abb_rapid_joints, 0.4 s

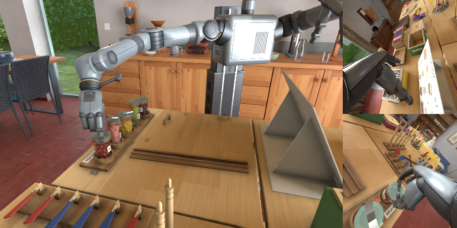R joints 16 85 -19 53 109 -52 -34, 484 -748 115, 0 0 -100, 100 -8 0, 35, tips 11 13 123, 27 83 124, 6 45 63, -14 43 56. L joints 102 41 -63 79 -108 89 -121, 588 -44 384, 0 0 -100, -100 0 0, 96, tips 17 13 122, 29 -106 123, 6 -107 125, -18 -107 121. Torso joints 660. Base. Camera 1136 -673 458, -88 22 -41, 25 97 0
T_ROB_R: MoveAbsJ [16.1,85.2,-18.9,52.8,108.7,-52.4,-34.1], vmax, fine, tool0;
T_ROB_R: g_MoveTo 34.8;
T_ROB_R: Set_thumb [11.3,12.7,122.9];
T_ROB_R: Set_index [26.8,82.9,124.5];
T_ROB_R: Set_middle [5.6,45.1,63.4];
T_ROB_R: Set_ring [-13.5,42.6,56.2];
T_ROB_L: MoveAbsJ [101.8,40.6,-63.1,79.0,-107.9,89.3,-121.2], vmax, fine, tool0;
T_ROB_L: g_MoveTo 96.0;
T_ROB_L: Set_thumb [16.8,12.6,122.0];
T_ROB_L: Set_index [29.1,-106.0,123.5];
T_ROB_L: Set_middle [5.6,-106.9,124.6];
T_ROB_L: Set_ring [-18.0,-107.0,121.0];
Set_torso [659.8];
Set_base [0.0,0.0,0.0];

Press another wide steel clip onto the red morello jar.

T_ROB_R: MoveAbsJ [15.8,87.4,-17.9,54.0,109.1,-54.0,-32.8], vmax, fine, tool0;
T_ROB_R: g_MoveTo 20.0;
T_ROB_R: Set_thumb [21.4,57.8,109.4];
T_ROB_R: Set_index [22.9,35.0,107.5];
T_ROB_R: Set_middle [5.6,45.2,63.3];
T_ROB_R: Set_ring [-13.4,42.6,56.2];
T_ROB_L: MoveAbsJ [101.8,40.5,-63.2,78.9,-107.9,89.3,-121.2], vmax, fine, tool0;
